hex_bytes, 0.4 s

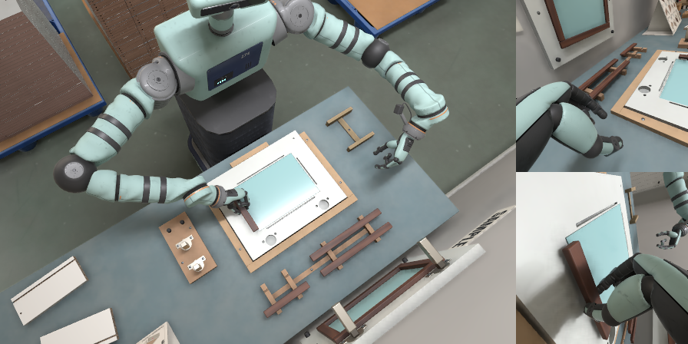R -45 993 238, 27 87 -42, 83 1 56, 8, tips 13 25 104, 14 53 105, 5 38 53. L 373 917 378, -59 81 1, 2 0 100, 18, tips 13 -18 104, 13 -61 105, 5 -37 62. Base. Camera 1027, 0 94 34, 100 0 0

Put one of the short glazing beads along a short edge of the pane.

80C7FE80D800800800FFF800800800800800800800800800800800800800800800C45800800800800800800800800800800800800
